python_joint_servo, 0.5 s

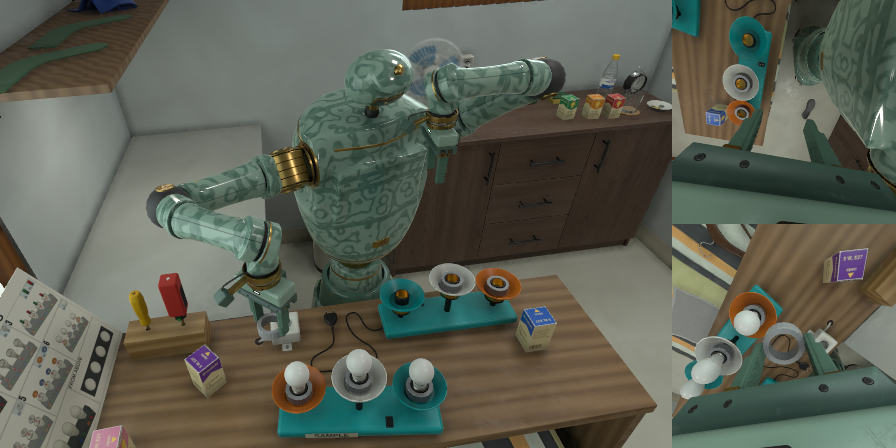R joints 136 78 -114 107 -123 124 -134, 427 -435 246, 0 -1 -100, -88 -48 0, 54. L joints 139 23 -82 116 -85 115 -51, 297 53 377, 0 1 -100, -94 34 0, 58. Torso joints 278. Base. Camera 1027 -581 949, -71 35 -61, 47 88 -3
right.servo_j([2.377, 1.358, -1.982, 1.859, -2.149, 2.160, -2.334])
right.gripper.move(0.054)
left.servo_j([2.423, 0.406, -1.429, 2.031, -1.490, 2.007, -0.886])
left.gripper.move(0.058)
torso.move(0.278)
base.move(0.000, 0.000, 0.000)

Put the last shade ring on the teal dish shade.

right.servo_j([2.307, 1.070, -1.823, 1.996, -1.938, 2.091, -2.314])
right.gripper.move(0.048)
base.move(0.000, 0.000, -0.001)
